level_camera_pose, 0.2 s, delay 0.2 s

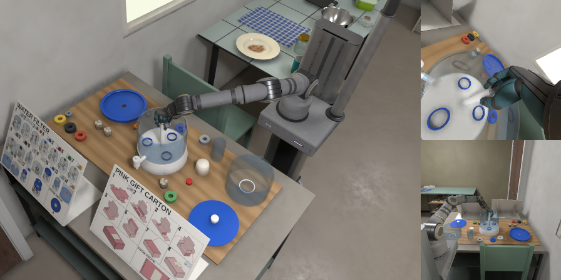R -68 1123 1039, 0 100 0, -71 0 71, 18, tips 12 22 105, 21 53 105, 5 54 105. Base. Camera 1317, 9 75 66, 99 -11 0
R483781510500600500429500571018t500500500i500500500m500500500 B500500500

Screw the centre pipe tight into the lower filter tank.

R483781510501600500400501496026t501498500i499506500m500504500
